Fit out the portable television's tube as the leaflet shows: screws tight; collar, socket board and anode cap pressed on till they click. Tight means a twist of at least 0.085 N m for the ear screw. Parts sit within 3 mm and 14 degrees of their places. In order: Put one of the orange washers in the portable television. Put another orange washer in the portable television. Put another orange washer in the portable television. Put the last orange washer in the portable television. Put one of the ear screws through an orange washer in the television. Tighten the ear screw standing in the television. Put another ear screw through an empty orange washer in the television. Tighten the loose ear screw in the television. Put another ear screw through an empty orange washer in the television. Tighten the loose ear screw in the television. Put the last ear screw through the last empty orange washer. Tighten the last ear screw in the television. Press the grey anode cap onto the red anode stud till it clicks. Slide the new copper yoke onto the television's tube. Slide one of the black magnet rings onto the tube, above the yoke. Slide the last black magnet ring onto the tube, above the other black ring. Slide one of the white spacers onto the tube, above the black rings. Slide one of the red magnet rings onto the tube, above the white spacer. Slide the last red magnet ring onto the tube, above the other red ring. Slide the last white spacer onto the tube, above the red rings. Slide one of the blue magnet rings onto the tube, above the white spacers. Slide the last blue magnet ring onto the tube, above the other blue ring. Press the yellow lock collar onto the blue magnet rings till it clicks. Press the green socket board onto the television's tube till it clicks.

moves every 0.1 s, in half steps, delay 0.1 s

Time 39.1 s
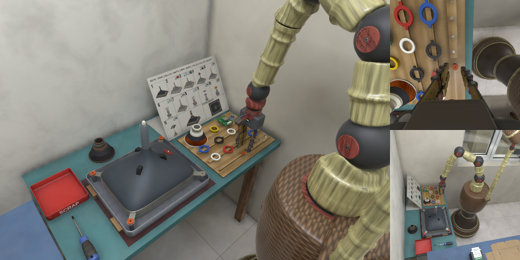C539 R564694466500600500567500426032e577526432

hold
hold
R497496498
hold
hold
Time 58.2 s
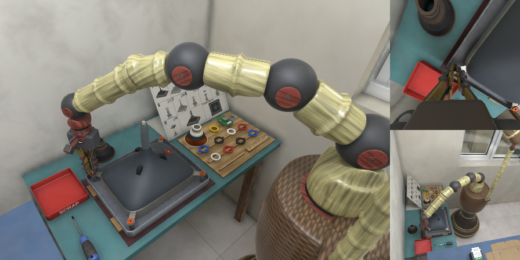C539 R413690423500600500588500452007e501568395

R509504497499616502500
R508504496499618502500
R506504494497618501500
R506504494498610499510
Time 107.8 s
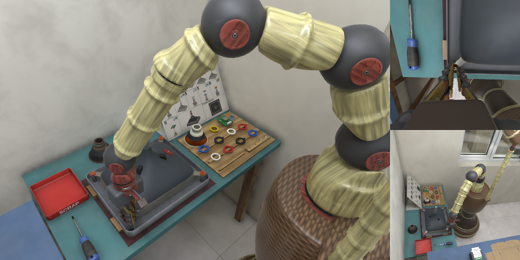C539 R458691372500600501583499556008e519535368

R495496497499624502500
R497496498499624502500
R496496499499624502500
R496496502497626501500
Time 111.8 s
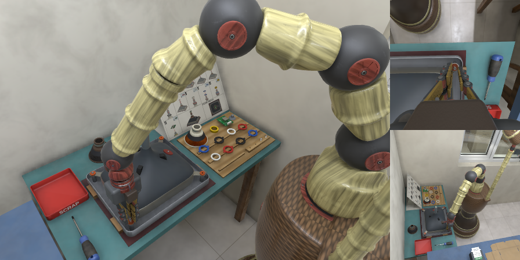C539 R456690373500600500445500417015e518536369

R504498498500468500500
hold
hold
hold
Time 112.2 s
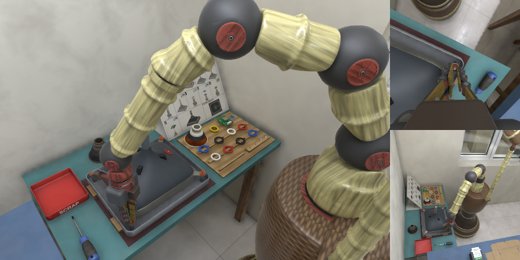C539 R456691373500600500466500406008e518536369

hold
hold
hold
hold
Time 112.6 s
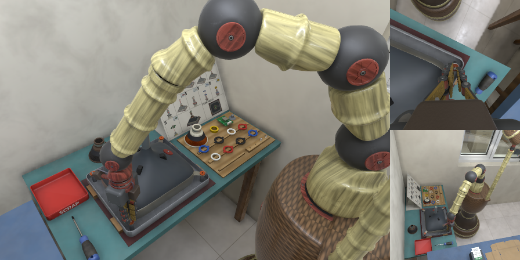C539 R456691373500600500466500406008e518536369

R503494502499550502500
R505494503499600502500
R507494504500624500500
R508494503500624500500
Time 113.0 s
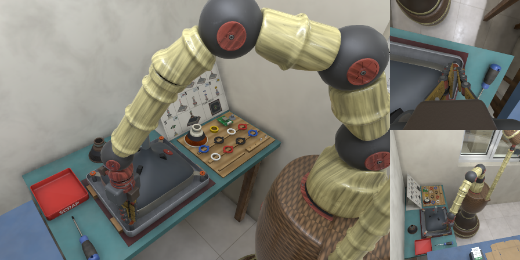C539 R456691374500600500429500429008e518536369

R509494501498626499500
R509494501498626499500
R510494499498626499500
R509494497500624500500
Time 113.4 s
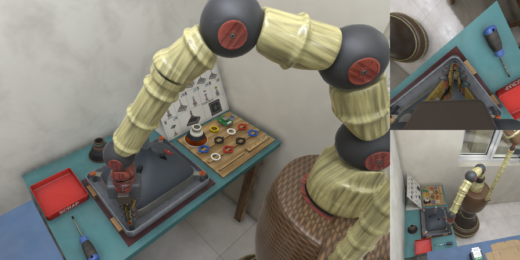C539 R457691374500600500401500511008e519535369

R509494497498624499500
R509496494497624501500
R507496493497626501500
R506496492498626499500
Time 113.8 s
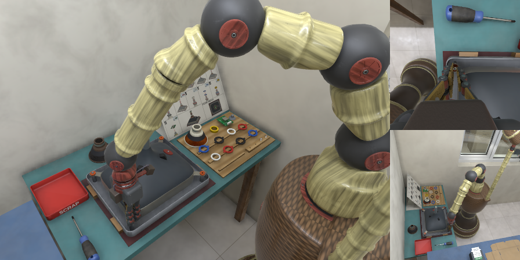C539 R459691374500600500445499584008e519535369

R504496491498624499500
R503496492497624501500
R501496491497624501500
R500496493499626502500
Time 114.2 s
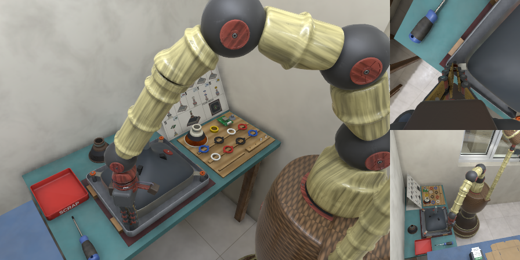C539 R459691372500600500530500595008e519535368

R498496492499624502500
R497496493497624501500
R496496495497626501500
R495496497499626502500
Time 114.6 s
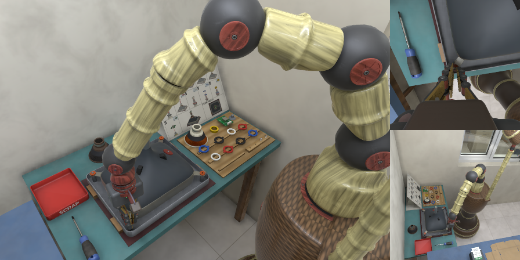C539 R458691371501600500593499537008e518535368

R497496498499626502500
R496496499498626503500
R497496501498626503500
R496496502499624502500
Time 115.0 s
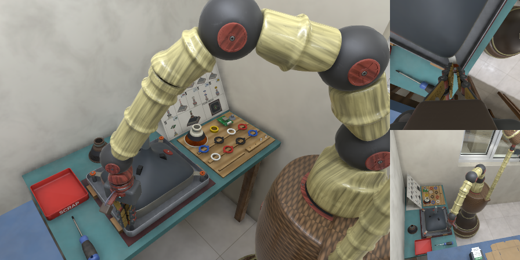C539 R456691372500600500582500442008e518536368

R498496503500624500500
R498496503500618500510
R501496503499578502507
hold
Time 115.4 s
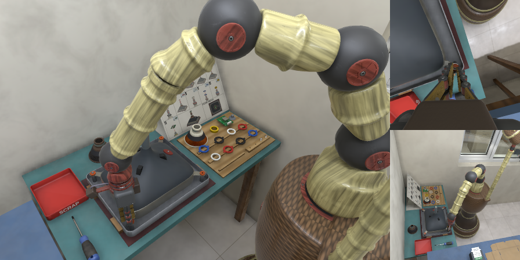C539 R456691373501600500523500403008e518536368

hold
R502498501500492500500
R503498499502450501500
R502496497502404501500
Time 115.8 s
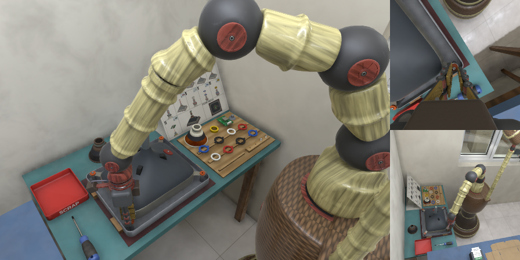C539 R456691372500600500522500402015e518536368

R506496494500380500500
R508496496500376500500
R509496497500376500500
R509496497502374501500
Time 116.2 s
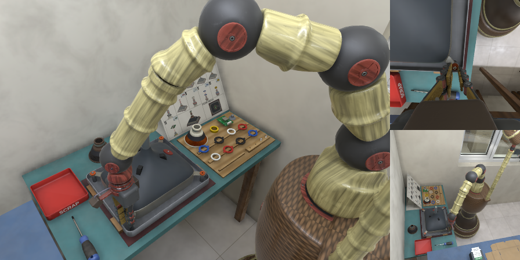C539 R456691371500600500587500450015e518535368

R508496498502374501500
R509496501500376500500
R508496503500376500500
R509498504500376500500
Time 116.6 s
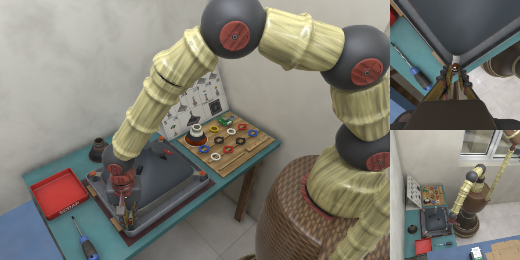C539 R458691371500600500593500536015e519535368

R508496506502376501500
R508498506502374501500
R506496506500374500500
R504498508501376498500
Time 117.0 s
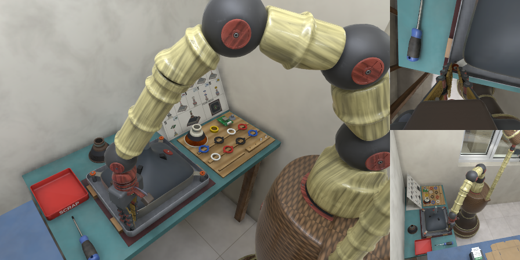C539 R459691372500600500531500595015e519535368

R502496508502376501500
R500498507502374501500
R498496506502374501500
R499496504500376500500
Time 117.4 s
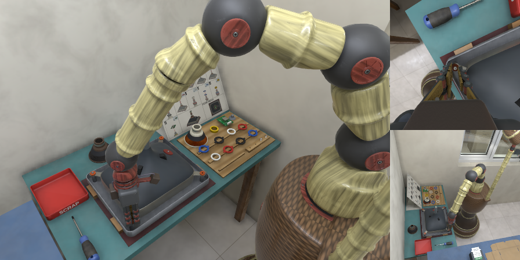C539 R459691373500600500446500584015e519535369

R498496503500376500500
R496496502502376501500
R494496501502374501500
R494496501502374501500
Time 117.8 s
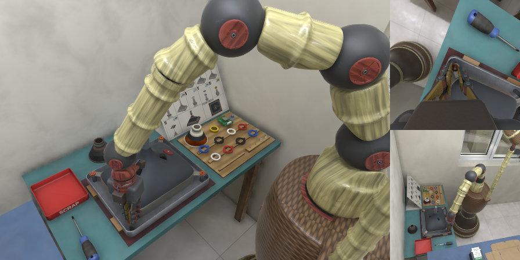C539 R457691374500600500400500500015e519535369

R496496499502376501500
R497496498502376501500
R496498495500376500500
R499498494500384500485
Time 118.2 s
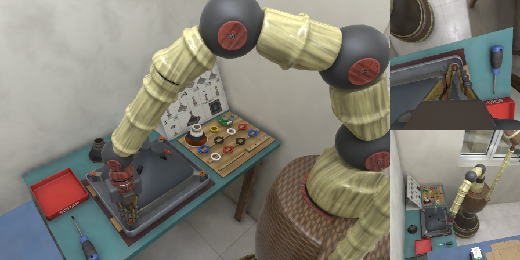C539 R456691374500600500428500430015e518536369

R499498497500424500500
hold
hold
R503498499499500502500
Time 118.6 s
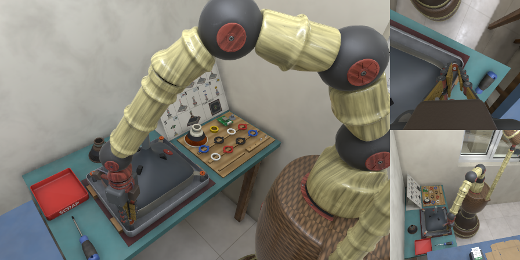C539 R456691373501600500465500406009e518536369

hold
hold
hold
hold
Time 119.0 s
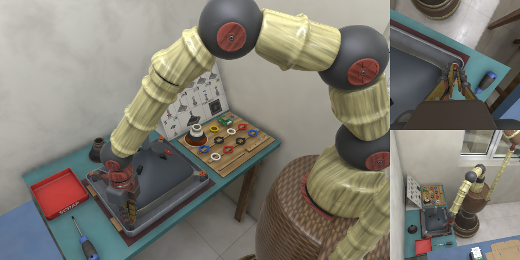C539 R456691373500600500466500406008e518536369

hold
R503496502500550500500
R505496503500598500500
R507496504500624500500
R508496503500626500500
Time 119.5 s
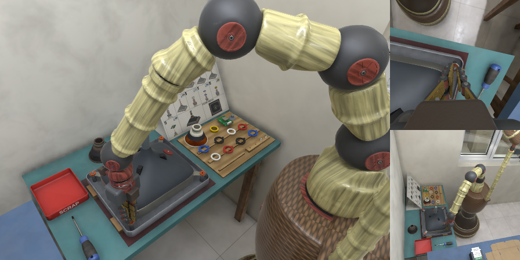C539 R456691374500600500429500429008e518536369

R509496501499626502500
R510498500497626501500
R511498498497626501500
R509498497498626499500
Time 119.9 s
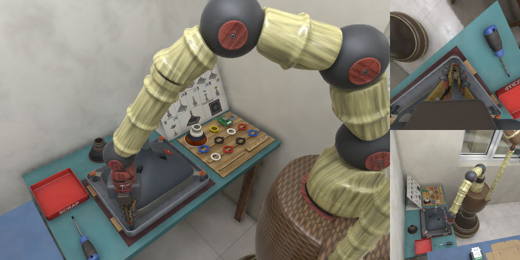C539 R457691374500600500401500511008e519535370

R509498494498624499500
R507498493500624500500
R507498493499624502500
R506498492497626501500
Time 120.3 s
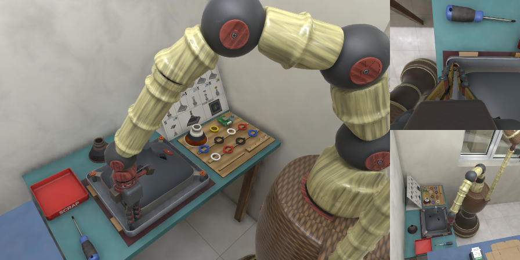C539 R459691374500600501445499583008e519535369

R504498491497626501500
R501498491497626501500
R501498491497624501500
R498498492497624501500
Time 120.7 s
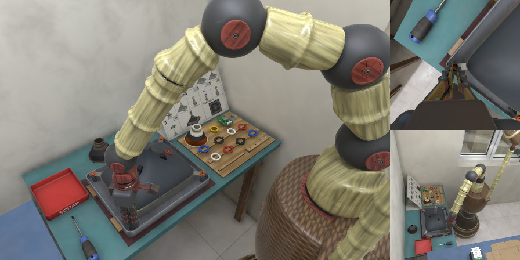C539 R459691372500600501530499595008e519535368

R497498493497626501500
R497498493497626501500
R496498495499624502500
R495498497499624502500
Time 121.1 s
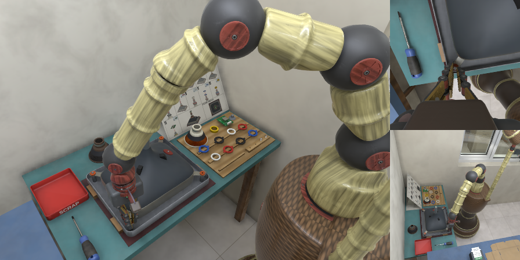C539 R458691371501600500593499537008e519535368

R496498499499626502500
R496498499499626502500
R496498502499626502500
R498500503499624502500
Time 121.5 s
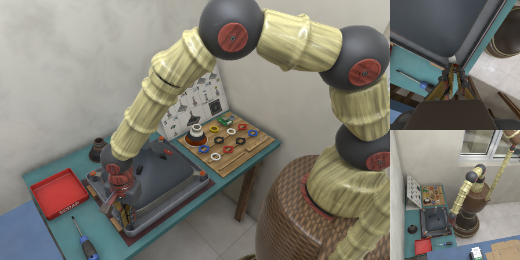C539 R456691371501600500587500452008e518536368

R498500503499624502500
R499500504499618502510
R501500503499576502507
R502500501500532500500
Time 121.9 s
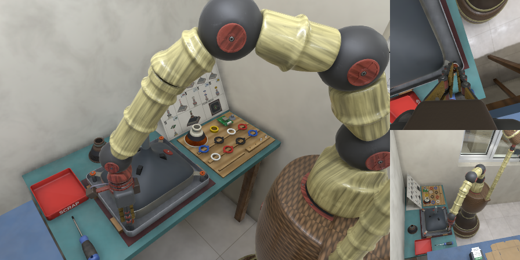C539 R456691372500600500523500403008e518536368

R503500499500506500500
hold
hold
R503500499499490502500
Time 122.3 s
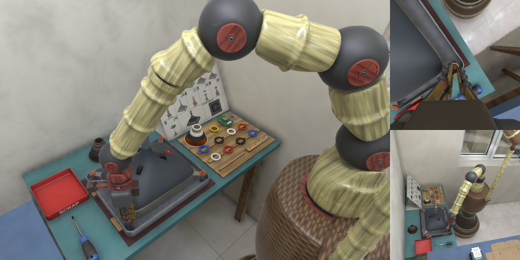C539 R456691372500600501517501401014e518536368

R504500498499450502500
R505498496500404500500
R508498496500380500500
R508500496500374500500
